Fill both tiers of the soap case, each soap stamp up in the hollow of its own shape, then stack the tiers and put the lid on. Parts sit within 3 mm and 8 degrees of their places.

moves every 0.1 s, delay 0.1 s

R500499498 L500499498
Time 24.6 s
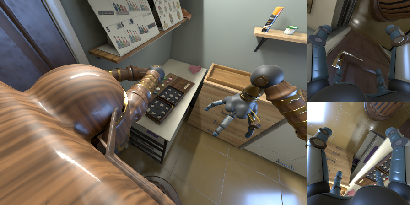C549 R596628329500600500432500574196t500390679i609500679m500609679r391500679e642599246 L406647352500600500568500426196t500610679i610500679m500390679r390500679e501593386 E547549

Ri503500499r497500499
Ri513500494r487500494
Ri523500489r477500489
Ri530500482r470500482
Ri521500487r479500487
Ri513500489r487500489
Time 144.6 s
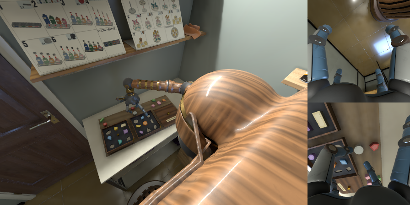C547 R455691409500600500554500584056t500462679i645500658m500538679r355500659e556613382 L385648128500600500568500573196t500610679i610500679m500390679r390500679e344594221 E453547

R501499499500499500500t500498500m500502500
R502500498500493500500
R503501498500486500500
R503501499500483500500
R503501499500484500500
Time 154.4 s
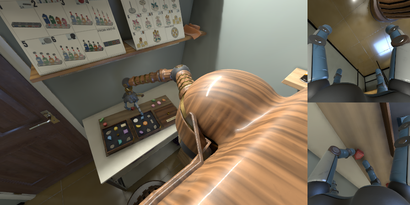C547 R449703424500600500430500428037t500473679i641500662m500529679r354500657e540592391 L385648128500600500568500573196t500610679i610500679m500390679r390500679e344594221 E453547

R501507500t500506500m500494500
Rt500506499m500493499
Rt500506499m500494499
R500499499t500501499m500497499
Ri503500497r502500502
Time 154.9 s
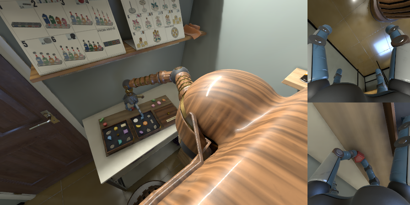C547 R449705424500600500430500428026t500479679i641500662m500524680r354500657e540594391 L385648128500600500568500573196t500610679i610500679m500390679r390500679e344594221 E453547

Rr503500503
R501499499i503500497m500498499
hold
hold
R501492499
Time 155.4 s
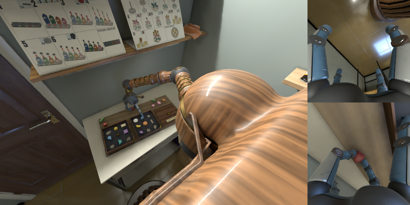C547 R449705424500600500430500428026t500478679i640500663m500523679r357500660e540594391 L385648128500600500568500573196t500610679i610500679m500390679r390500679e344594221 E453547

R501484499
R501476500e501486503
R501473499e502484503
R503477496499501500500e504488502
R506484491499502500500e506492501
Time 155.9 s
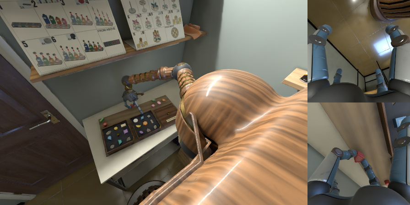C547 R449695423500600501430500429026t500478679i639500663m500523679r357500660e542588392 L385648128500600500568500573196t500610679i610500679m500390679r390500679e344594221 E453547

R513490482500504500500e516494499
R519493472500506500500e522495498
R527496463499508500500e529496496
R531498457499510500500
R533500454499511500500
